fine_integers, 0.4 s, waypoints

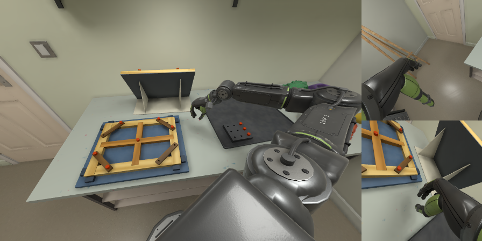R 409 -427 92, 0 0 -100, 97 26 0, 20, tips 15 29 124, 23 64 126, 6 64 125, -10 40 66, -21 39 59. L 297 448 422, 0 0 -100, -82 -57 0, 96, tips 15 12 123, 21 -106 124, 4 -106 125, -13 -107 122, -28 -104 102. Base. Head -38 45. Camera 83 -51 550, 55 -44 -71, -62 -78 0
40907,-42670,9226,19148,24886,-5,1985,1502,2949,12426,2350,6439,12558,621,6429,12531,-953,3987,6580,-2128,3934,5920,29719,44826,42163,27849,-14477,62,9600,1505,1199,12308,2110,-10566,12424,399,-10619,12530,-1254,-10691,12154,-2814,-10437,10222,0,0,0,-6698,7859

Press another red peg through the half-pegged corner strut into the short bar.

31734,-54436,9136,19181,24868,-106,1960,1514,2978,12427,2412,6435,12505,619,6445,12536,-956,3978,6578,-2111,3944,5921,29650,44807,42187,27854,-14477,60,9600,1501,1195,12309,2111,-10564,12424,399,-10617,12530,-1256,-10692,12153,-2816,-10436,10222,-6,-11,1,-6694,7859
